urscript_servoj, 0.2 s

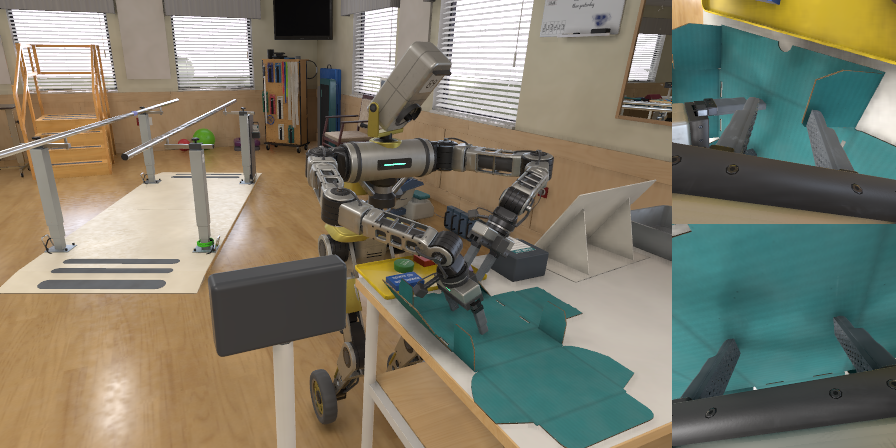R joints 83 14 -91 50 108 -70 -60, 578 -32 818, -1 41 -91, -100 -4 0, 98. L joints 92 35 -97 92 110 -58 52, 482 41 878, 2 -51 -86, -2 86 -51, 51. Torso joints 328. Base. Camera 1340 -657 1399, -88 33 -35, 35 94 1
servoj([1.4405, 0.2359, -1.5939, 0.8743, 1.8768, -1.2207, -1.0544]) # right
rq_move(27) # right
servoj([1.6045, 0.6071, -1.7000, 1.5993, 1.9143, -1.0160, 0.9094]) # left
rq_move(136) # left
set_torso([0.328])
set_base([0.000, 0.000, 0.0000])

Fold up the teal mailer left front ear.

servoj([1.4242, 0.2284, -1.6003, 0.8678, 1.8699, -1.2026, -1.0534]) # right
servoj([1.7119, 0.5615, -1.7236, 1.4919, 1.9499, -1.1839, 0.8888]) # left
rq_move(107) # left
set_base([0.000, 0.000, 0.0001])
